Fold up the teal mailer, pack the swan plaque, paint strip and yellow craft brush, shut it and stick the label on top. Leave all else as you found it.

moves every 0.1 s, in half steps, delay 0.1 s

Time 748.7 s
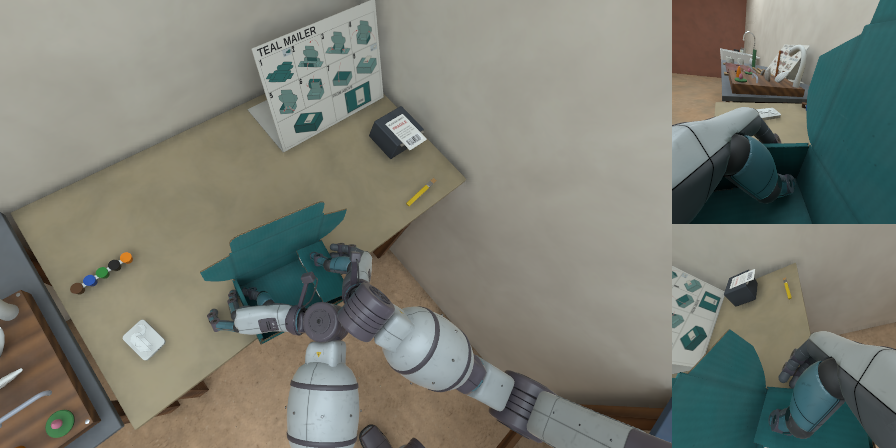C564 R531712327438562548578546542045t522524653i530590655m506590654e640705242 L480728304458571557586510550036t522459653i530432656m506375655e528702173

L497486495514520508500t499502500m500510500
L496468492514526508500i500503499m500510500
Rt499503499 L497452490512528504500m500510500e452496439
R498502499501500498500 L503446487507532501500t500501500m500510500e444490435
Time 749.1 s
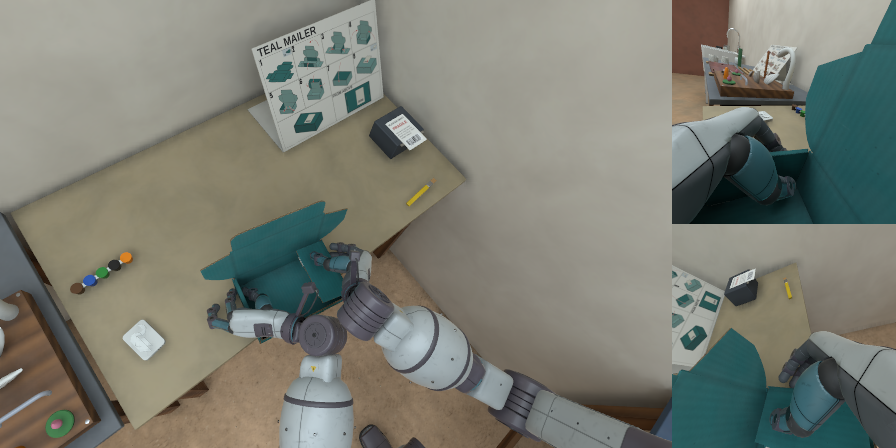C564 R530712327438562548578546542043t521526654i530590655m506591654e640705242 L480723304465567565592510539032t521462654i530433655m506387655e524703166

Rt500501499 L505444481503538500500m500511500e438486430
L502440478502540501500m500511500e432480428
Rm500497500 L499444476500540500500m500511500e425474430
Rt500499501 L491448473500538500500m500511500e419464431
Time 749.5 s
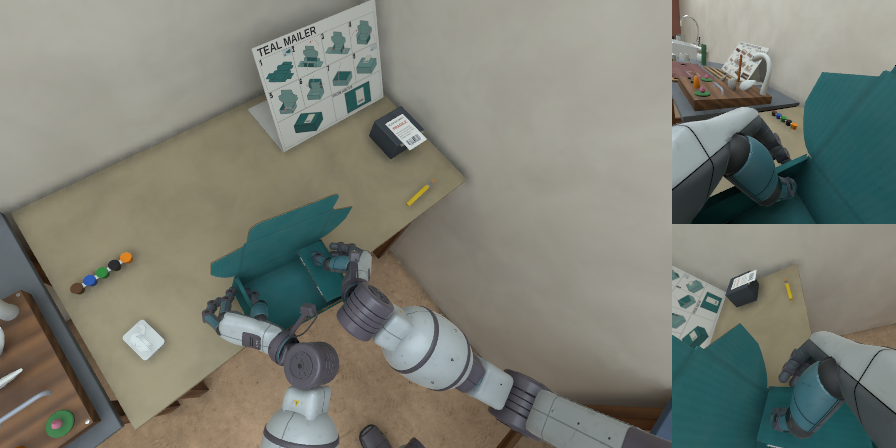C564 R530711327438562548578545543042t521528652i530590655m506591655e639705242 L481710300482566573598511514028t522464654i530431656m506401655e511700153

R500508500500500497500m500499500 L482452468496536502500m500507500e414456432
R496510499507500488500t499499501m500501500 L471460462488532506500t499501499i500487498m500510500e412448438
R491518495515502478500 L463474453480530509500t498504499i499484496m500504500e411442442
R488520496518502471500t500502500 L456482450476526514500t497504499i499486496e413438446
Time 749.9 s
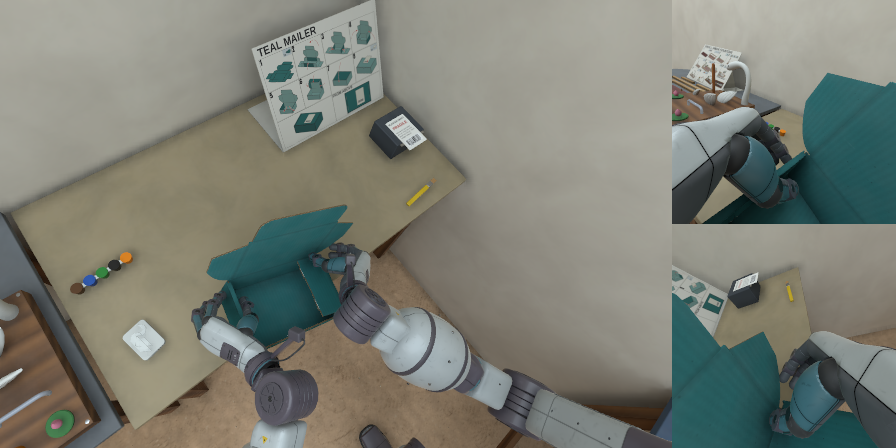C564 R530712327442563551581537545044t521525654i530590655m506590655e638704244 L477700292497572570598516488033t522468654i530417655m506414655e490689138

R488524493518502471500 L450486447474524517500i500492498e417434450
R490526497518502471500 L450486450472522516500t500501500i500500501e424432455
R493528499520502472500 L452486452472522516500i501504501e430432460
R498532503519502469500t496500499 L454486451471522518500e434432461
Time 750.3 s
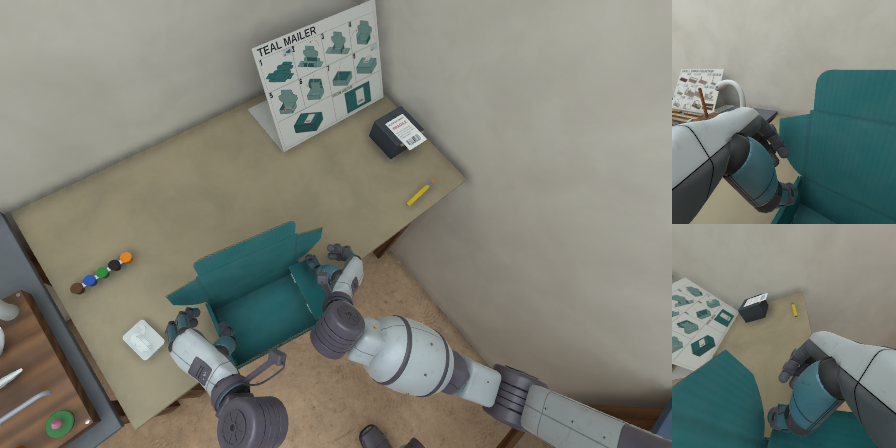C564 R528715327454566560586517547042t526527654i530590655m506590655e635703246 L468697282497582557593524471040t521472653i529410654m506413655e478679131

R500540503518500468500t492499499 L456490452474520517500e445436464
R497542508515500468500t487495500 L470492471484512510500e465458477
R495540509511500470500t488493501 Le487482494
R497534510508500471500t493495501
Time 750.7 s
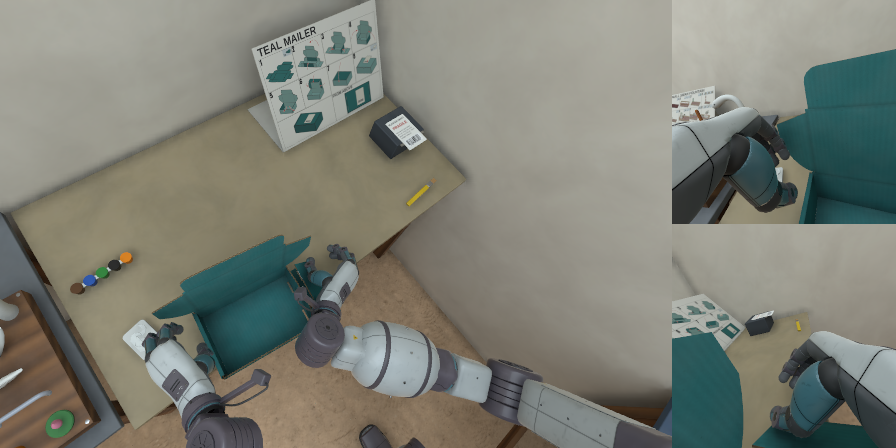C564 R529722328468566568588493548041t521528653i530590655m506590655e632702249 L461695274493589545586528458038t521471653i530413654m506413655e467667124

R500528510508500473500t499498500
R501522506506502482500t504500500
Rt505501500
hold
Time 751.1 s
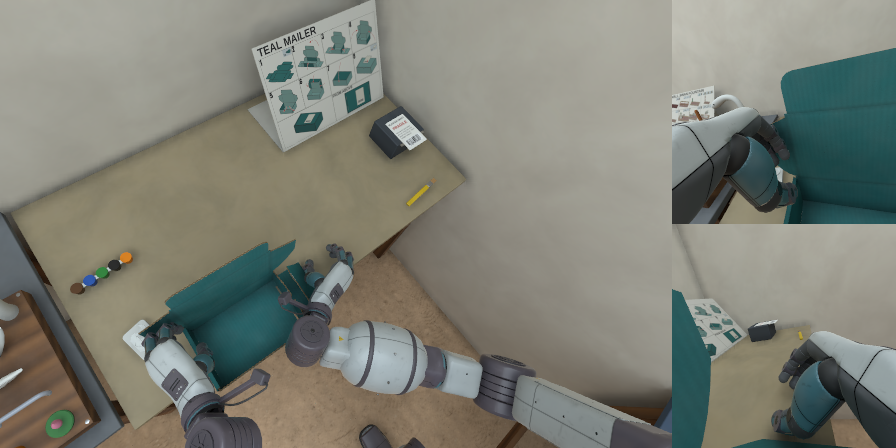C564 R529727330479567571586478546044t519525653i530590655m506590655e628701252 L461695274494589545586528458038t521471653i530413654m506413655e467666124

R500502497500500500500 L500502500
hold
R500502500
R500504500
